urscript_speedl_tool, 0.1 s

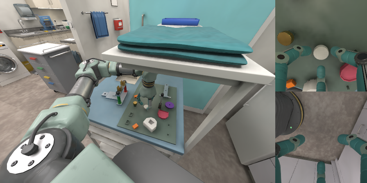R 481 423 -160, 0 100 0, 81 0 -59, 70, tips 0 -43 147, 38 22 147, -37 21 147. L 54 431 388, 0 100 0, 74 0 67, 43, tips 0 29 147, 26 -14 147, -26 -15 147. Base. Head 34 40. Camera 479, 0 65 76, 100 0 0

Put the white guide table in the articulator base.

speedl(in_tool([0.000, 0.000, 0.000, 0.00, 0.00, 0.00]), a=5) # right
rq_move(129) # right
set_thumb([0.000, 0.000, 0.000]) # right
set_index([0.000, 0.000, 0.000]) # right
set_middle([0.000, 0.000, 0.000]) # right
speedl(in_tool([0.005, 0.001, 0.046, 0.00, 0.00, 0.00]), a=5) # left
rq_move(178) # left
set_thumb([0.000, 0.000, 0.000]) # left
set_index([0.000, 0.000, 0.000]) # left
set_middle([0.000, 0.000, 0.000]) # left
set_base([0.000, 0.000, 0.00])
set_head([0.00, 0.00])
